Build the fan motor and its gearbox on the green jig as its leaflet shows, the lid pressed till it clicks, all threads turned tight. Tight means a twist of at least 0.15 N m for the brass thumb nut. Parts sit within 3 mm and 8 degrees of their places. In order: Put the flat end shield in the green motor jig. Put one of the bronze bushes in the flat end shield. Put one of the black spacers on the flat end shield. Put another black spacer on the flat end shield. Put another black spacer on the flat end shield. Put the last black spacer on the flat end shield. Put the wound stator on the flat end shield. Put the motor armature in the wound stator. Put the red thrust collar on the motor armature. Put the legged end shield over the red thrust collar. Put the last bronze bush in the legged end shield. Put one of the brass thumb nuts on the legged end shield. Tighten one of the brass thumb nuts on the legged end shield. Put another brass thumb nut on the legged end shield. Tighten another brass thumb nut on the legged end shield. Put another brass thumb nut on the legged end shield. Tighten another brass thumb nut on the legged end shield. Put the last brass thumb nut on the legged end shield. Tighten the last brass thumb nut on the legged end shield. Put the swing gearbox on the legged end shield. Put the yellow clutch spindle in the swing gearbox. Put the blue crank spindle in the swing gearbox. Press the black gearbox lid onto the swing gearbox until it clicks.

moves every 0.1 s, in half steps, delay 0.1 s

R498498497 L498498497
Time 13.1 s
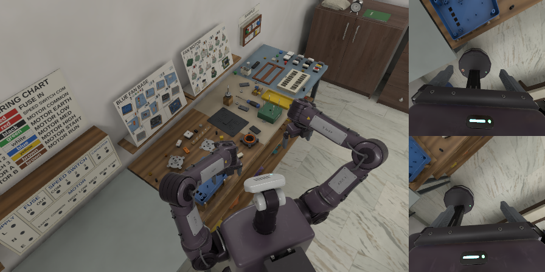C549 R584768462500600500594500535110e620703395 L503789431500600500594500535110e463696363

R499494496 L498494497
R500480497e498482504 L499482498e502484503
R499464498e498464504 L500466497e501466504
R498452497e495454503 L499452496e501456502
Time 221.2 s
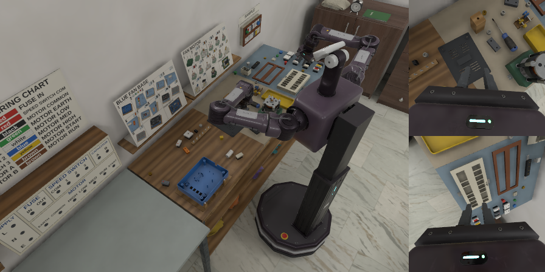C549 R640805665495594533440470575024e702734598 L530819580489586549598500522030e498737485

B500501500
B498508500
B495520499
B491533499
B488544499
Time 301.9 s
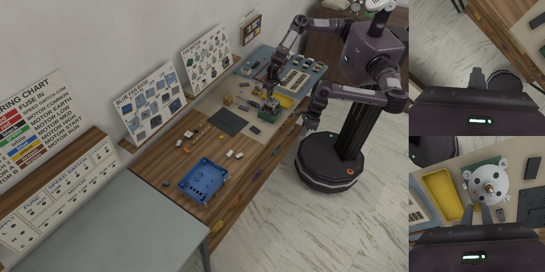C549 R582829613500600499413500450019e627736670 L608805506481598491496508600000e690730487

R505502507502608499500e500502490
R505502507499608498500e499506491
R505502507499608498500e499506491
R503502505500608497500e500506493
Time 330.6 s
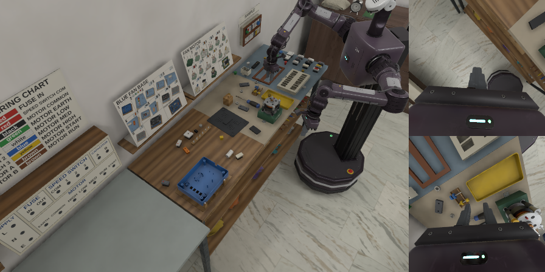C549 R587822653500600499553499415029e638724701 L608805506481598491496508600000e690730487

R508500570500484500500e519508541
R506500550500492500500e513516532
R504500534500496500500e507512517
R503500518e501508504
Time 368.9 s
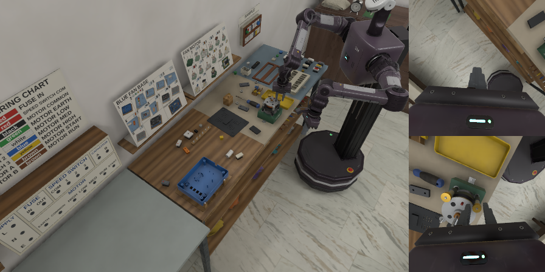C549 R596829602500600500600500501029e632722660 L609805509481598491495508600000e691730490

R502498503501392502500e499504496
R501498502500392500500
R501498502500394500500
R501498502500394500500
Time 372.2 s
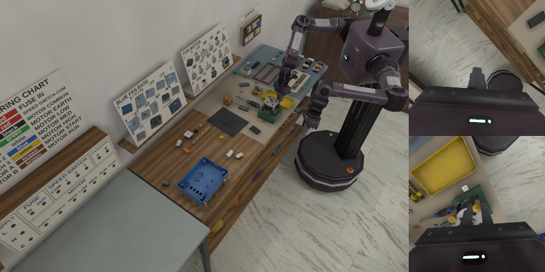C549 R597828602499600501541501409019e628735666 L610805508481598491495508600000e691730490

R501500504500608500500e501500494
R501500504500608500500e501498492
R501500504500606500500e500506493
R501500504500606500500e501502494
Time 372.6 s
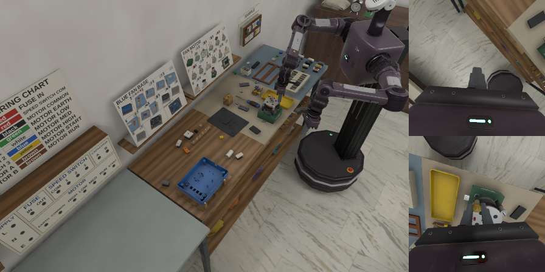C549 R597828602499600501453500412019e628735665 L610805508481598491495508600000e691730490

R501500504498608501500e501500494
R502500506500606500500e500504493
R502500506500606500500e501498494
R502500506500608500500e500504493
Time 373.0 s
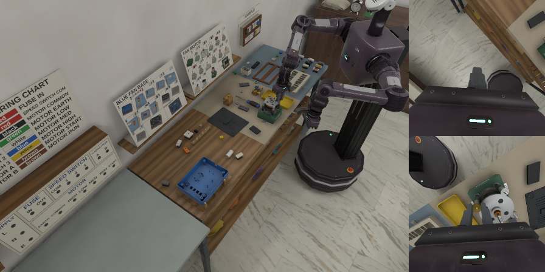C549 R597828602500600500404500474019e628734665 L609805508481598491495508600000e691730490

R502500506500608500500e500504493
R502500506500606500500e501500494
R502502506500606500500e501500494
R502502506500608500500e499508496
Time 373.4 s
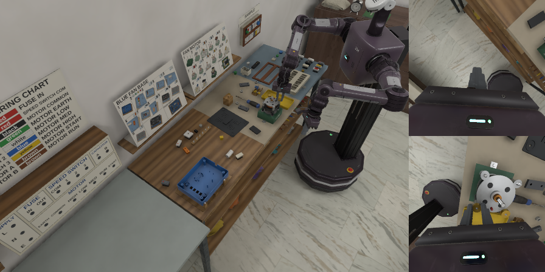C549 R596828602499600500415499552019e628735665 L610805508481598491495508600000e691730490

R503502505500606500500e499508496
R503502505500606500500
R503502505499606498500
R503502505499582498500e497522500
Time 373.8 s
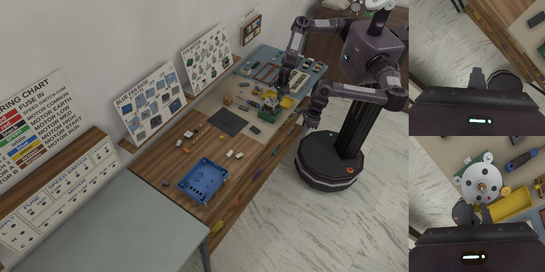C549 R596829602499600500479500598019e627738666 L609805509481598491495508600000e691730490

R503502505500540500500
hold
hold
hold
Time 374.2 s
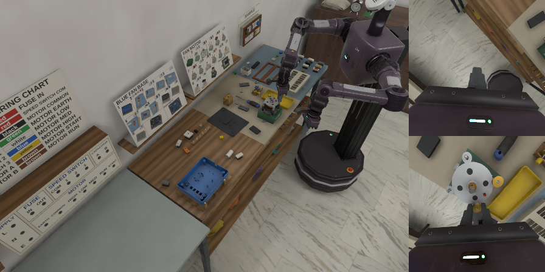C549 R596829602499600500497500600019e627739667 L610805509481598491495508600000e691730490

R502498503500500500500
hold
hold
hold
R502498503500500500500
hold
hold
hold
R502498503500500500510
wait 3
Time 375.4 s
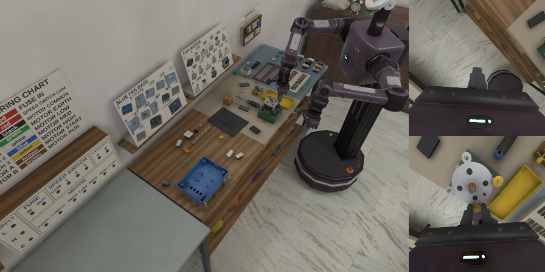C549 R596829602499600500497500600020e627739667 L610805509481598491495508600000e691730490

hold
hold
R503500500500488500500
R504500502500448500500
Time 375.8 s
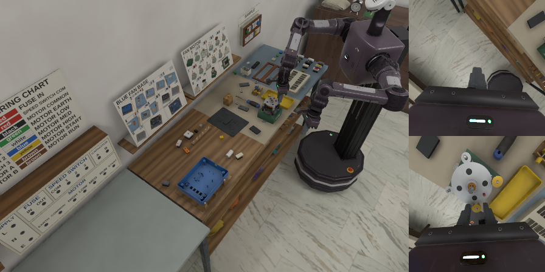C549 R596828602500600500496500600029e627739667 L609805509481598491495508600000e691730490

R503500505500412500500
R503500505500396500500e505476489
R504498502500394500500
R502498503500394500500
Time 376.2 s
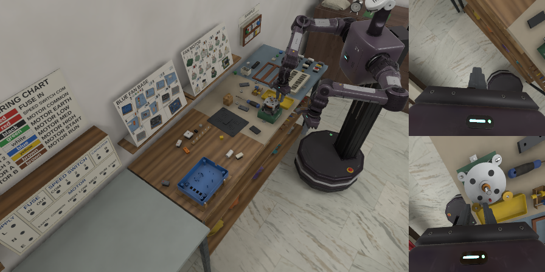C549 R597829602500600500436500577029e628735666 L610805509481598491495508600000e691730490

R501498502500394500500e507474483
R501498502501394502500
R502498503501394502500
R502498503500394500500e511472480
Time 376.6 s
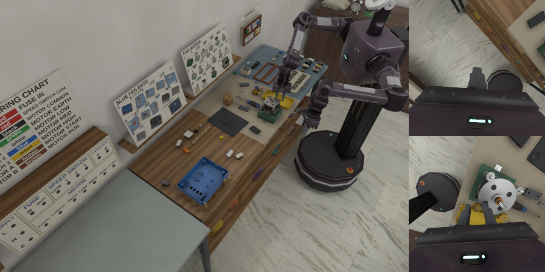C549 R596829602499600501400499497029e629728663 L610805509481598491495508600000e691730490

R502498503500394500500
R502498503500394500500
R504500502500394500500e507488485
R501498502500394500500e501500492
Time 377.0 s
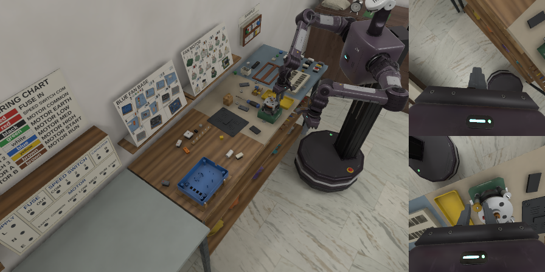C549 R597829602500600501433500426029e632722660 L610805509481598491495508600000e691730490

R502498503500394500500e499504496
R502498503500394500500e501500494
R502498503501394502500e499504496
R503498500500394500500e499506496
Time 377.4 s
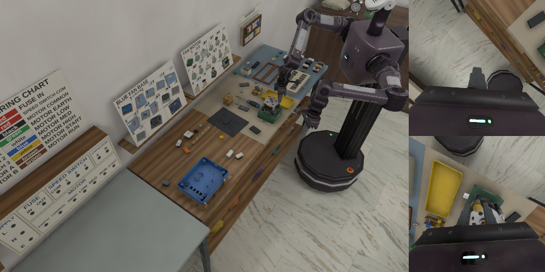C549 R596829602499600501508501400029e632722660 L609805509481598491495508600000e691730490

R501500502500394500500e499504496
R501500502500394500500e501502494
R502498503500392500500e499504496
R502498503500392500500e498506497
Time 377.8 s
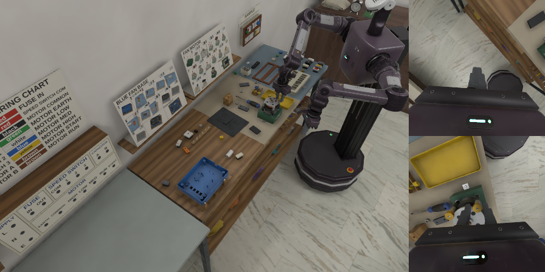C549 R596829602499600500578501437029e632722660 L610805509481598491495508600000e691730490

R502498503500394500500e499504496
R502500503500394500500e500504493
R503498500500394500500e500504493
R503498500500394500500e499504496
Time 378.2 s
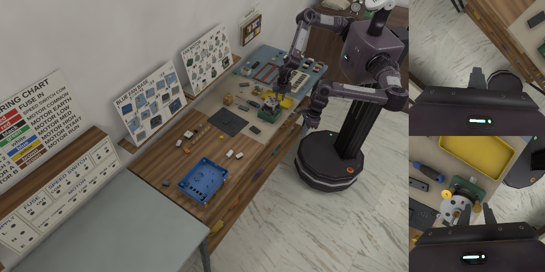C549 R596829602499600500599501513029e632722660 L609805509481598491495508600000e691730490

R502500503500394500500e499504496
R502500503500392500500e501502494
R502498503500394500500
R502498503501394502500
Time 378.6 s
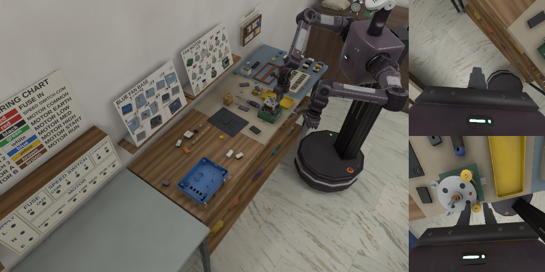C549 R597829602500600500559500581029e632721659 L609805509481598491495508600000e691730490

R501496502501404502500
R501498502500444500500
R502498503500482500500
R502498503500498500500
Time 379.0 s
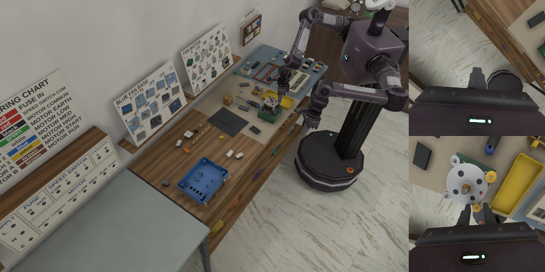C549 R597829602499600500517500598029e634717656 L610805508481598491495508600000e691730490

hold
R501500502500500500471
hold
hold
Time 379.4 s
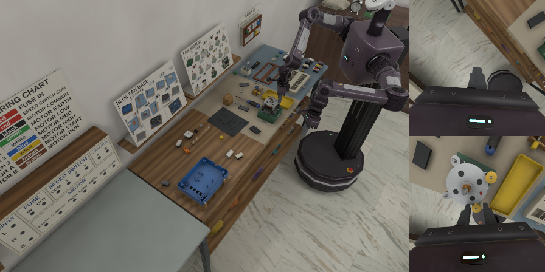C549 R596829602499600501517500599029e635717656 L609805509481598491495508600000e691730490

R502498503
hold
hold
R503498505500510500500
